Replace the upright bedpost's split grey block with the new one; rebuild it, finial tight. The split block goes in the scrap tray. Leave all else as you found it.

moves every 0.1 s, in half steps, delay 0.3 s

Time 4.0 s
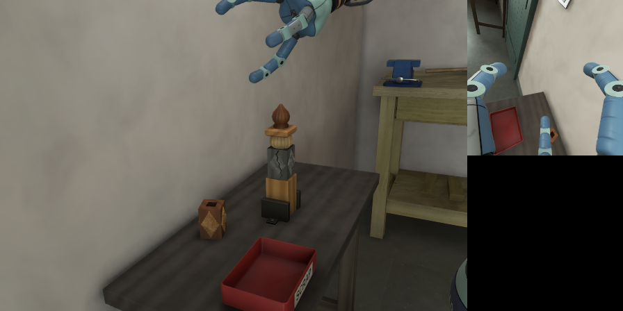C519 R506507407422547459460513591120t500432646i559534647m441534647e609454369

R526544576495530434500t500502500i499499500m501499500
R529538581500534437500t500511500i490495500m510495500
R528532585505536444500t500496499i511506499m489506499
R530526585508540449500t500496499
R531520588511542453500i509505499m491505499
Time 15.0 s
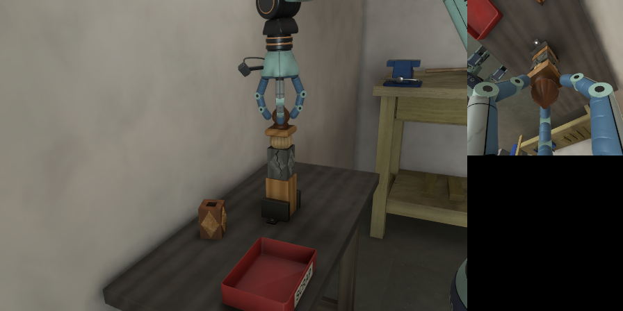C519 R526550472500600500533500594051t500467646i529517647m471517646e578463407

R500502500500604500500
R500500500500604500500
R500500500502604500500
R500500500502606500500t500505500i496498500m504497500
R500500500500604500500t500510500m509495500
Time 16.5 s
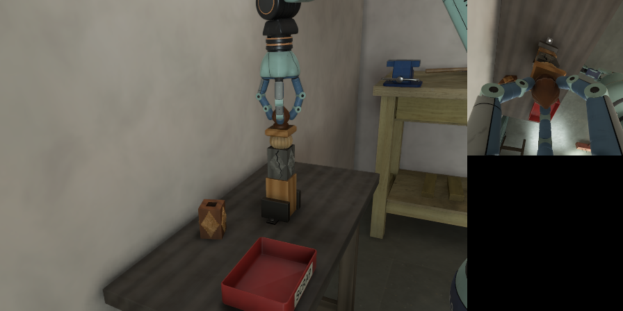C519 R526551472500600500581500441037t500474646i524514646m477513646e578463407

R500498500500406500500
R500498500500398500500t500507498
R500498500498398500500t500508498i489494496m513494495
R500498500498396500500t500509497i488493495m514493494
R500498500500396500500i487492494m515493493
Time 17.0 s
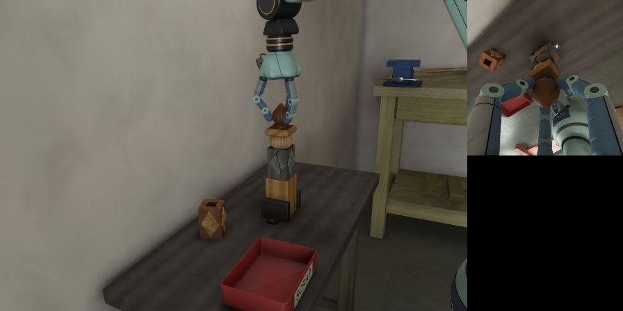C519 R526551472500600500600500510036t500474646i523513646m478513646e578463407

R500498500500398500500
R500498500498398500500m515493494
R498498502498396500500i488492495
R498498502498396502500
R500498500500398502500
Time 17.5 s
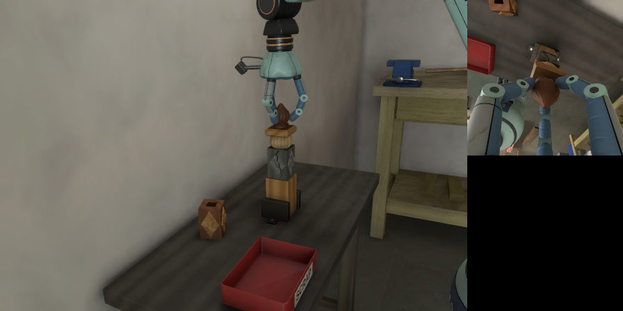C519 R526551472500600500539500592036t500475646i523513646m477512646e578463407

R500498500500398500500m516494493
R498498500500398500500
R498498500498398500500
R498498500498396500500
R498498500500396500500
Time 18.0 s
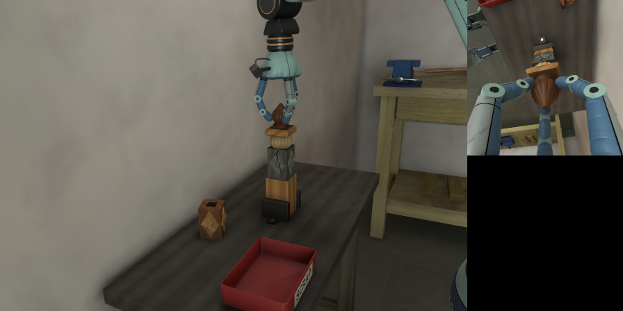C519 R526550472500600500445500584036t500474646i523513646m478512646e578463407

R498498500500398500500
R498498500500398500500
R498498500498398500500
R498498498498398500500t500510496i488494495m515495494
R500498498500398500500
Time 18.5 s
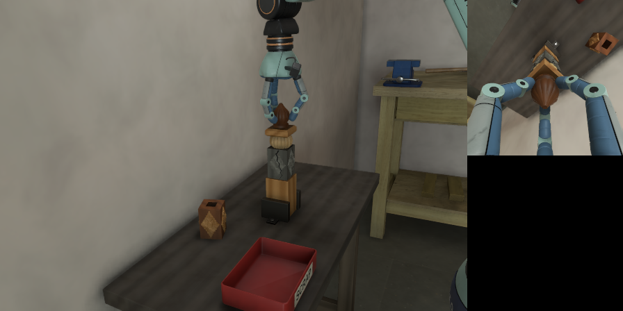C519 R526550472500600500401500511036t500474646i523512646m478512646e578463407

R500498498500398500500
R498498500498396500500
R500498500498396500500
R500498498500398500500
R500498498500398500500
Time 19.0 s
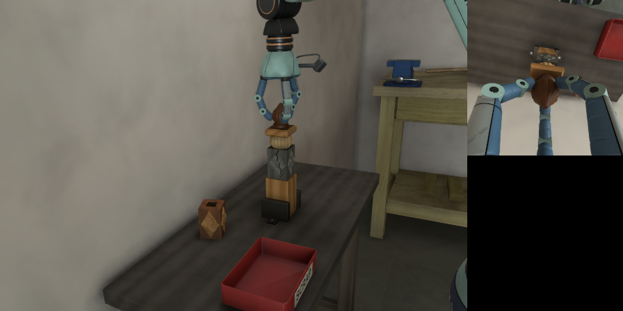C519 R526550472500600500436500424036t500474646i523512646m478512646e578463407

R500498498498398500500
R500498500498402500500
R500498500500426500500
R500498500500452500500
R500498500500476500500t500508497i489494496m512495495
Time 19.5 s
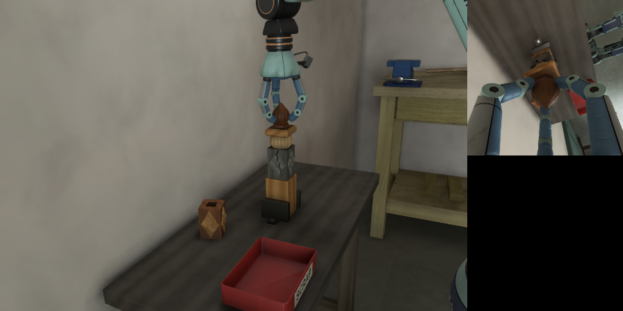C519 R526550472500600500532500405036t500475646i524513646m479513646e578463407

Rt500506498i491496497m510496497
hold
hold
hold
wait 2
R500500500
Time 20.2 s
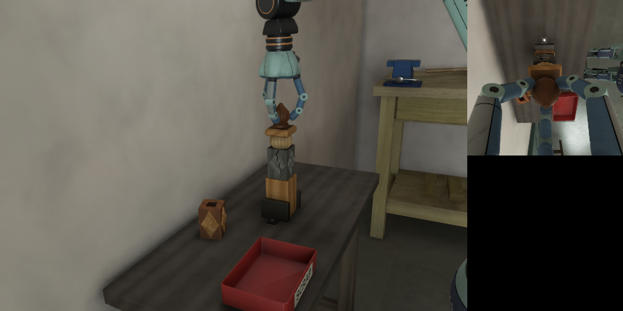C519 R526550472500600500547500412036t500475646i524513646m478513646e578463407

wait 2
R500500500500502500500t500503499i495498498m505498498
R500500500500508500500t500501500i499500500m501500500
R500500500500524500500t500498500i502501500m498501500
R502500498500544500500t500496500i503502500m496502500
R502500498500572500500t500493500i504504500m493503500
R500500500502594500500t500493500i503503500
R500500500502602500500t500496500m496501500
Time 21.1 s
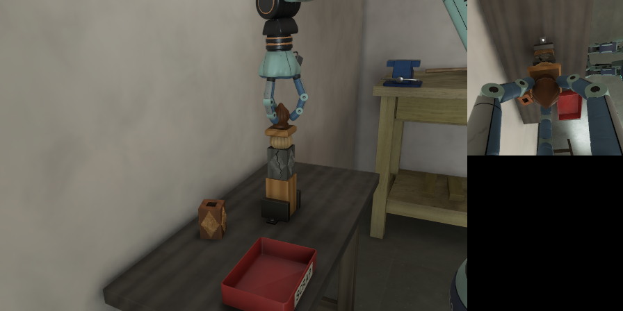C519 R526550472500600500530500404041t500472646i526514647m477515647e578463407

R500500500500604500500t500499500
R500500500500606500500
R500500502502606500500
R500500500502604500500
R500500500500606500500
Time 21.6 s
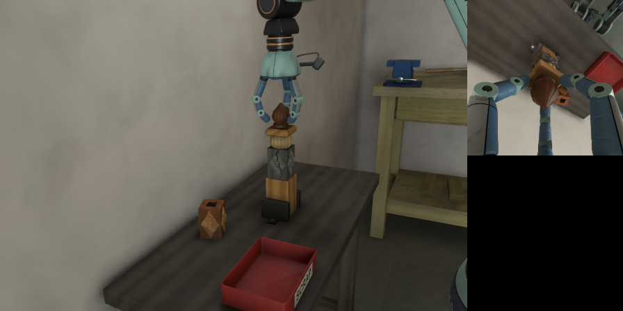C519 R526550472500600500432500427051t500466646i529517647m471517647e578463407

R500500500500606500500
R500500500500606500500
R500500500500606500500
R500500500500604500500
R500500500500606500500
